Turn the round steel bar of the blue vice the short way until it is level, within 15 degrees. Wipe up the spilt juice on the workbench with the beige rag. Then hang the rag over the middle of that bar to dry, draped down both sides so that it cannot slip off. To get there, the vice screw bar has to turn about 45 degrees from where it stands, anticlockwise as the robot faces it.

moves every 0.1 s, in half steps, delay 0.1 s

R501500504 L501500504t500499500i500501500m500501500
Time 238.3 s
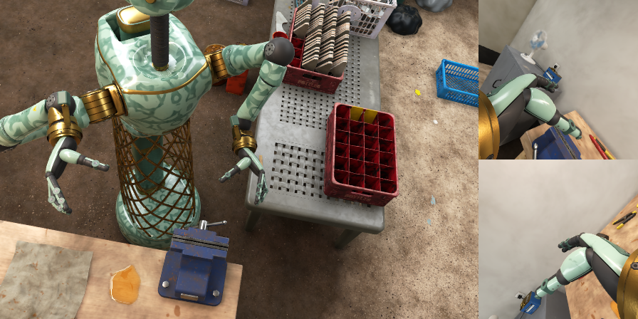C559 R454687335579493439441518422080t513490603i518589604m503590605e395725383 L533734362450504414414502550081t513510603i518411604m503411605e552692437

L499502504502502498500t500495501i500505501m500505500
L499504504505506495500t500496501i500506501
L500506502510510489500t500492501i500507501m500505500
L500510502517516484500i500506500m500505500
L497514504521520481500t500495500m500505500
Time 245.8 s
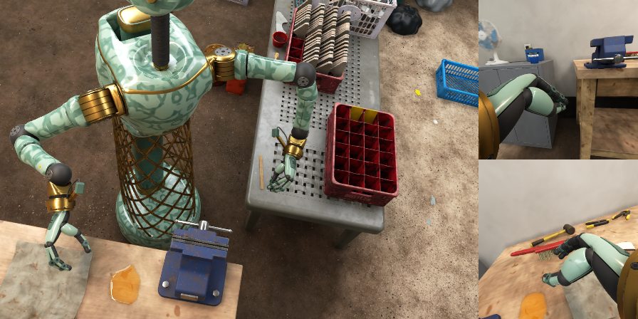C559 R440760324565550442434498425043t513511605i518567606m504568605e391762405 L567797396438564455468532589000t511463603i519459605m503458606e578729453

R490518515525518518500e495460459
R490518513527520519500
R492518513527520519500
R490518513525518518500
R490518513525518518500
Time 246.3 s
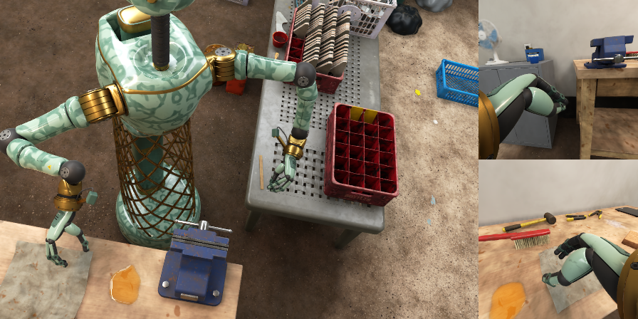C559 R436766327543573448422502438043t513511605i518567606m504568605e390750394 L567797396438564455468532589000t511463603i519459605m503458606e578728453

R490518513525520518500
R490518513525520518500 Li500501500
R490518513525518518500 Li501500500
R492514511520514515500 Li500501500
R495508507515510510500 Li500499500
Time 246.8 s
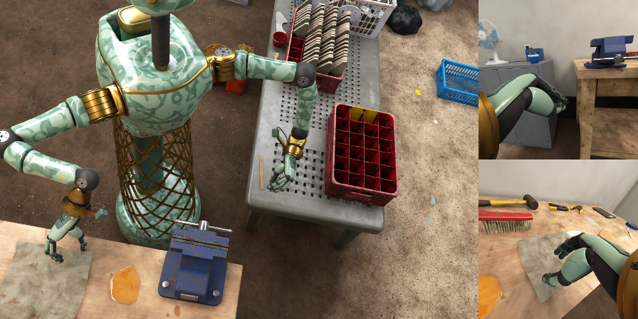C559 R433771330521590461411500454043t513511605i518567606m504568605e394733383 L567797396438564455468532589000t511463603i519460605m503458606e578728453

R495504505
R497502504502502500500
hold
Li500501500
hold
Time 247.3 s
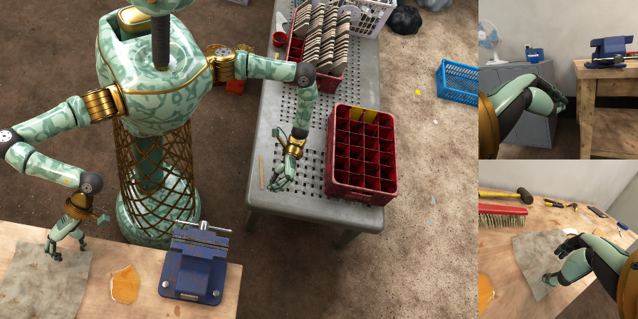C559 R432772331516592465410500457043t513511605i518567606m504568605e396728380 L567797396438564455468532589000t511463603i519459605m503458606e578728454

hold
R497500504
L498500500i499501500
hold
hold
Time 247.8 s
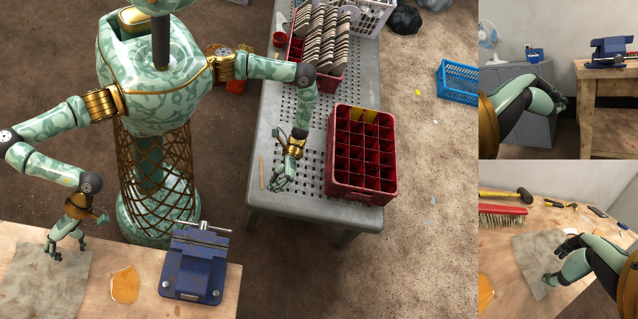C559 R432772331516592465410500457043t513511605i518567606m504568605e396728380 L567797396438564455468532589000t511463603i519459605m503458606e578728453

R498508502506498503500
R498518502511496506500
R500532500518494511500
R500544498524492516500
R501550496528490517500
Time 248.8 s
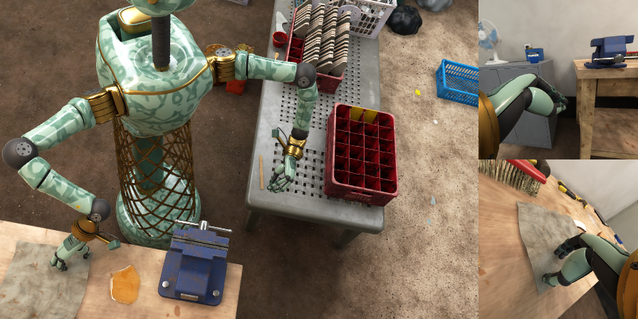C559 R432790330501600493415498448043t513511605i518567606m504568605e407722371 L567797396438564455468532589000t511463603i519459605m503458606e578728453

hold
Li501500500
R498504502
hold
Rt500503500i500495500m500495500 Li500499500
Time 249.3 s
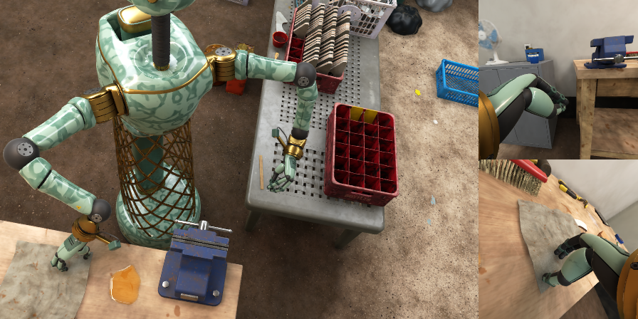C559 R432791330502600493415498448043t513512605i518567606m504568605e408722371 L567797396438564455468532589000t510464602i519460605m503458605e578729453

Rt500504500
Ri500495500m500495500
Rt500504500i500494500m500495500
Rt500504500i500493500m500495500
R496502499t500505500i500494500m500495500
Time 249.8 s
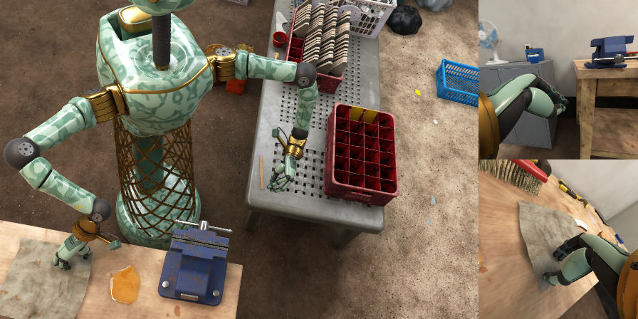C559 R432791331502600493415498448034t513514605i518560606m504561605e408722371 L567797396438564455468532589000t510464602i519461604m503458605e578729453

Ri500493500m500495500
R496504501500500500500t500505500i500493500m500495500
Rt500505500i500493500m500495500
Rt500506500i500493500m500495500
Rt500506500i500493500m500495500
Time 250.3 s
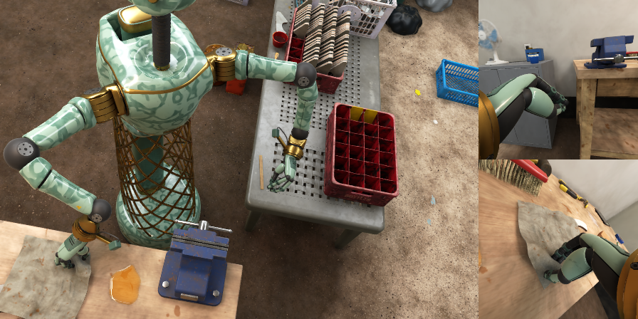C559 R432791331502600493415498448021t513518605i518550606m504554605e408722371 L567797396438564455468532589000t510464602i519461604m503458605e578729453

Rt500506500i500493500m500495500
Rt499507500i500492499m500495500
Rt499507500i500493498m500495500
Rt499507500m500495500
Rt500508499m500495500
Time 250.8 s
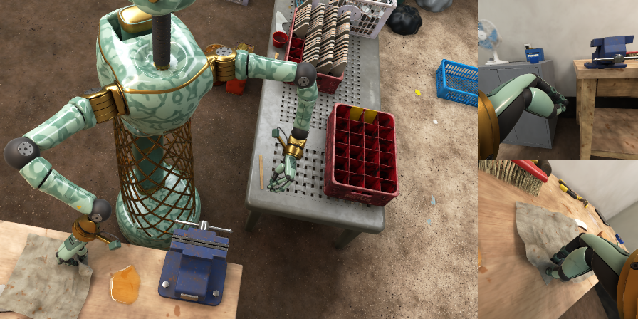C559 R432791331502600493415498448005t513525605i518540605m504546605e408722371 L567797396438564455468532589000t510464602i519461604m503458605e578728453

Rt500508499m500495499
Rt500508499m500494499
Rt500503499m500497500
R496504499t500510497i499494498m500498499
Rt501516494i498490495m500496497
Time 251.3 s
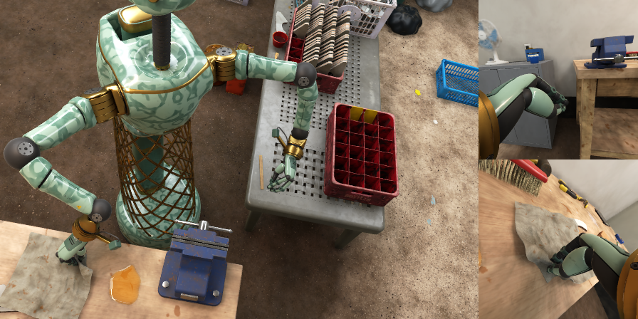C559 R432791331502600493415498448000t513528605i518541605m504541606e408722371 L567797396438564455468532589000t510464602i519461604m503458605e578728453

Rt502521492i498487494m500495497
hold
hold
hold
R498502502
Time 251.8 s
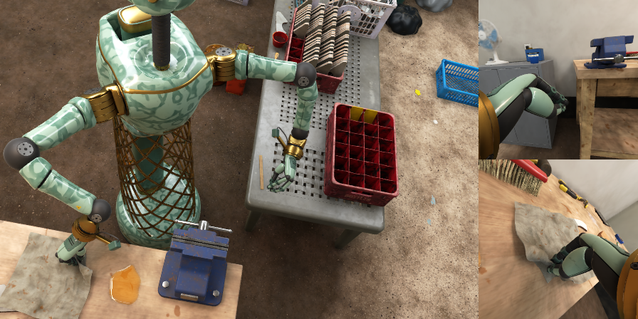C559 R432791330502600493415498448000t513529605i517540605m503540605e408722371 L567797396438564455468532589000t510464602i519461605m503458605e578728453

hold
R498500500
R500494498497498495500
R503488492491494490500
R506476487486490486500
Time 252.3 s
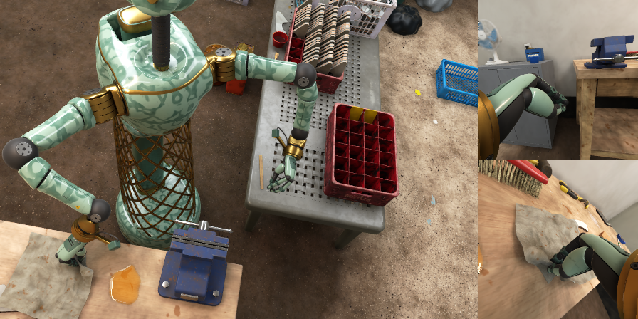C559 R432790329504600492415499447000t512529605i518540605m503540605e407722371 L567797396438564455468532589000t510464602i519461605m503458605e578729453

R511466480481486481500
R517470470480484476500
R522482463478484474500
R528500454478482476500
R533516449480482476500
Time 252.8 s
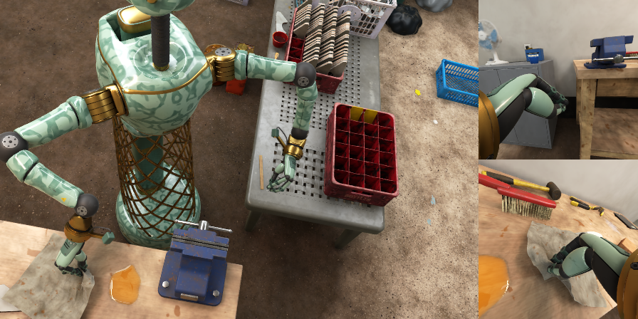C559 R438784321526593476424505435000t512529605i518540605m503540605e400726377 L567797396438564455468532589000t510464602i519460605m503458605e578728453

R532524451481486479500
R527526460484490483500
R518522477490492488500
R510514489495496493500
R502506498496498497500
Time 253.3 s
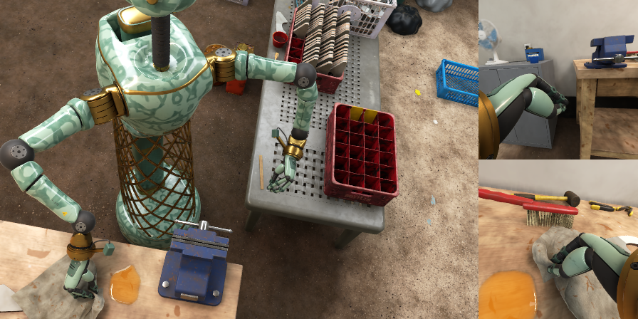C559 R446790309543584468433507426000t512529605i518540605m503540605e404727373 L567797396438564455468532589000t510464602i519460605m503458605e578728453

hold
hold
hold
R513498494500498500500 Lt501499500
R531498485500494498500
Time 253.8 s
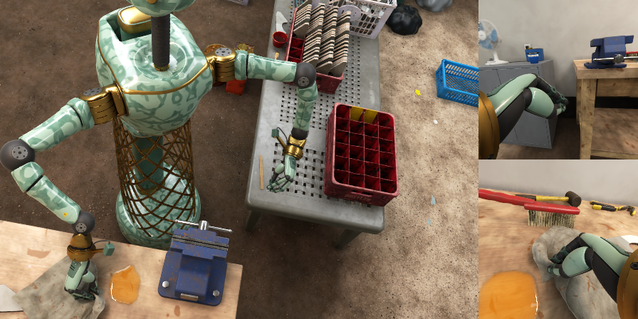C559 R446790309544584467433506426000t512529605i518540605m503540605e404727372 L567797396438564455468532589000t510464602i519460605m503458605e578728453

R555498476500490498500
R574498470500486498500
R585496473501482496500
R587496488501480496500
R580498517501480496500
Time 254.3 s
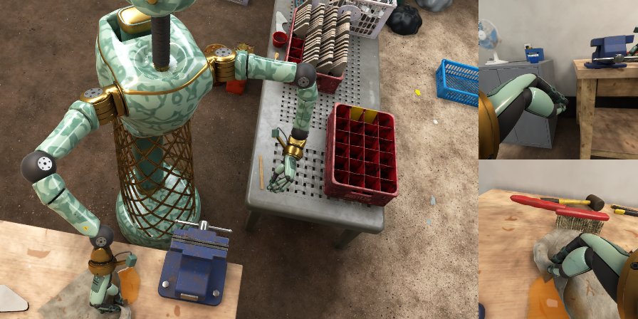C559 R465789301549583474443508418000t512529605i518540605m503540605e418724364 L567797396438564455468532589000t511464602i519460605m503458605e578728453

R570498544501480496500
R545498570501480496500
R522498587501484496500
R511498593500486498500
R503500594500488500500
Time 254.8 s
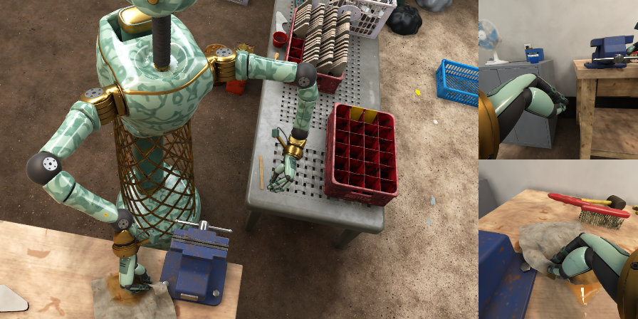C559 R479789318555582483458510410000t512529605i518540605m503540605e421723363 L567797396438564455468532589000t511464602i519460605m503458605e578728454

R484502589500490500500
R463502579498492500500 Li499500500
R436500558498494502500
R414498533497494504500 Lt501499500
R408492505498496502500
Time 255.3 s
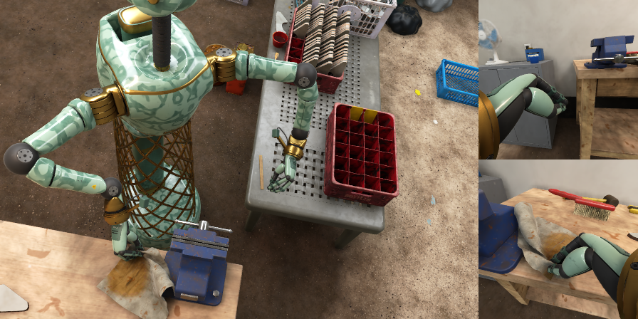C559 R470789337555582486466508406000t512529605i518540605m503540605e407727371 L567797396438564455468532589000t511464602i518459605m503458605e578728453

R414486482496500501500 Li500501500
R426478459495504503500
R441470442493506505500
R463460431493508505500
R482454426493508505500
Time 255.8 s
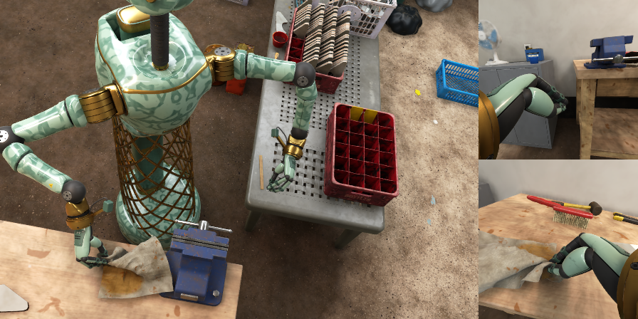C559 R450783328554582482464503407000t512529605i518540605m503540605e390744391 L567797396438564455468532589000t511464602i519459605m503458605e578729453

R498450425491508505500
R506448426491508505500
R510448427491508503500
R514454429493508503500
R533486449493510507500e563454448
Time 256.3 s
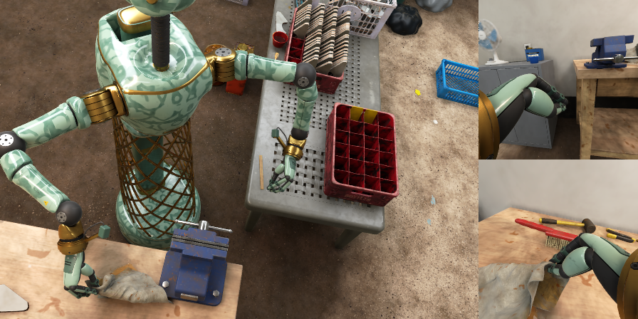C559 R450770306549583473457496410000t512529605i518540605m503540605e397729379 L567797396438564455468532589000t511464602i519459605m503458605e578728453

R553522474492510511500
R559542514494508511500
R552544551496506512500
R538532577498506512500
R526518589498508512500 Lt501499500
